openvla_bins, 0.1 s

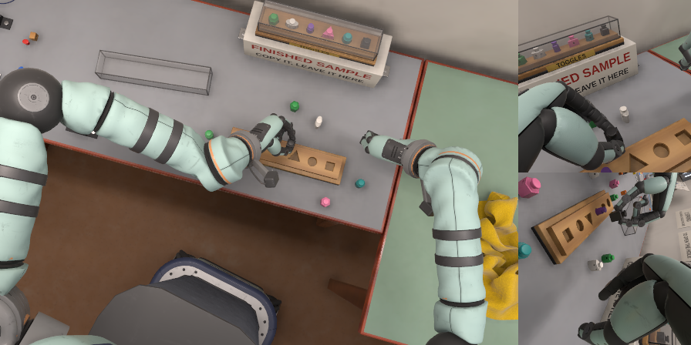R 229 -58 1007, 13 -26 96, -95 -30 5, 20, tips 13 17 105, 12 62 105, 5 36 62. L 58 -55 1010, 50 28 82, -28 95 -15, 4, tips 13 -28 104, 13 -51 105, 6 -38 53. Base. Camera 1070, 0 -15 -99

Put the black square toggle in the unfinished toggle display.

128 128 128 128 128 128 63 128 128 128 128 128 128 128 128 128 144 135 127 129 128 127 0 128 128 128 128 128 128 128 128 128 128 128 128
